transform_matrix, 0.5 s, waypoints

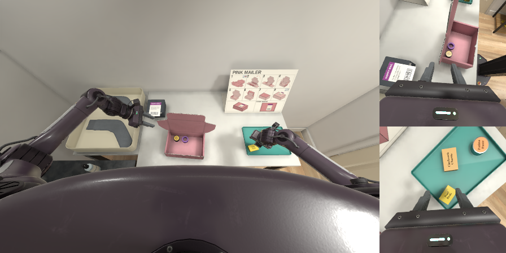R 411 -406 89, 28 -22 -94, -62 -79 0, 64. L 480 207 202, 7 -64 -77, -99 -12 1, 42. Base. Head 0 63. Camera 118 0 856, 45 0 -89, 0 -100 0
right matrix: 0.737 -0.616 0.279 0.411 -0.577 -0.788 -0.217 -0.406 0.353 -0.001 -0.936 0.089; gripper: 0.064
left matrix: 0.097 -0.993 0.065 0.480 -0.762 -0.116 -0.637 0.207 0.641 0.012 -0.768 0.202; gripper: 0.042
base: 0.000 0.000 0.000
head: -0.001 1.099

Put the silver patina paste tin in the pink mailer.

right matrix: 0.603 -0.767 0.218 0.423 -0.721 -0.641 -0.263 -0.577 0.341 0.002 -0.940 0.070
left matrix: 0.097 -0.993 0.065 0.480 -0.762 -0.116 -0.637 0.206 0.641 0.012 -0.768 0.202
head: 0.001 1.098
